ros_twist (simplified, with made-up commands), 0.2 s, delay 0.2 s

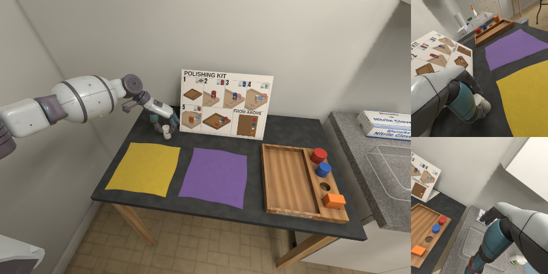R 552 -510 392, 0 0 -100, 100 0 0, 119, tips 21 -14 152, 30 130 154, 6 130 155. L 711 357 58, -1 0 -100, -29 96 1, 27, tips 21 -33 153, 30 -80 155, 6 -82 154. Base. Head 14 47. Camera 135 19 685, 66 16 -73, 24 -97 0

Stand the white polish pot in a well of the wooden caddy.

right_twist: {linear: {x: 0.000, y: 0.000, z: 0.000}, angular: {x: 0.00, y: 0.00, z: 0.00}}
right_gripper: {position: 0.119}
right_thumb: {thumb_x: 0.000, thumb_y: 0.000, thumb_z: 0.000}
right_index: {index_x: 0.000, index_y: 0.000, index_z: 0.000}
right_middle: {middle_x: 0.000, middle_y: 0.000, middle_z: 0.000}
left_twist: {linear: {x: -0.002, y: -0.014, z: 0.159}, angular: {x: 0.00, y: 0.00, z: 0.00}}
left_gripper: {position: 0.013}
left_thumb: {thumb_x: 0.000, thumb_y: 0.006, thumb_z: 0.003}
left_index: {index_x: 0.000, index_y: 0.000, index_z: 0.000}
left_middle: {middle_x: 0.000, middle_y: -0.005, middle_z: 0.001}
cmd_vel: {linear: {x: 0.000, y: 0.000}, angular: {z: 0.00}}
head: {pan: 0.00, tilt: 0.00}
